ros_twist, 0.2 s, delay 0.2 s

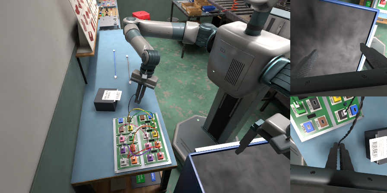R 549 -168 870, 29 -1 -96, 64 -74 21, 8. L 453 400 1063, 0 0 -100, 0 -100 0, 128. Base. Camera 805 403 1509, -33 -63 -70, -88 47 -1

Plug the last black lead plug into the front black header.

right_twist: {linear: {x: 0.002, y: 0.103, z: 0.122}, angular: {x: 0.38, y: -0.20, z: 0.57}}
right_gripper: {position: 0.000}
left_twist: {linear: {x: 0.000, y: 0.000, z: 0.000}, angular: {x: 0.00, y: 0.00, z: 0.00}}
left_gripper: {position: 0.128}
cmd_vel: {linear: {x: 0.000, y: 0.000}, angular: {z: 0.00}}
